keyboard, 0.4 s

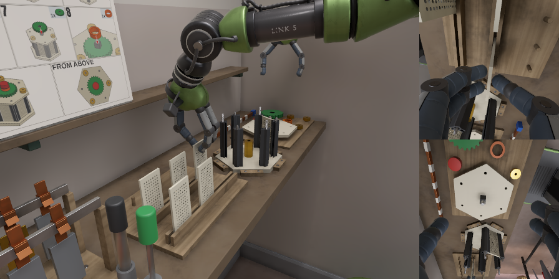R 232 148 981, -7 98 -20, 94 0 -33, 100, tips 0 -59 145, 12 58 147, -12 57 146. L -29 245 604, 18 98 10, -87 11 49, 7, tips 0 12 146, 12 -11 147, -12 -12 147. Base. Camera 351, -1 36 93, 100 3 0

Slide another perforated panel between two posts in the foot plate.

L> x7 thumb 0 -4 -2 index 0 4 -2 middle 0 3 -2
